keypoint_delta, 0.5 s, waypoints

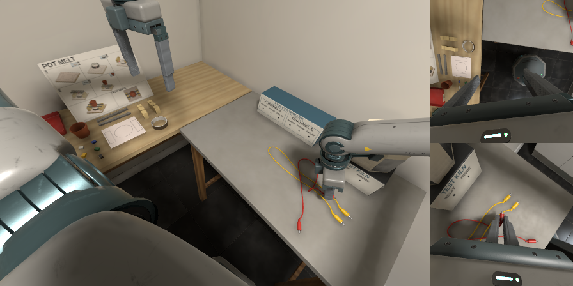R 383 557 254, 31 94 -13, -39 0 -92, 11. L -171 238 438, 0 100 0, 82 0 -57, 128. Camera 1482, 0 76 65, 100 0 0

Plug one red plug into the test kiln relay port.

R530505518487499542521499561 L500500500
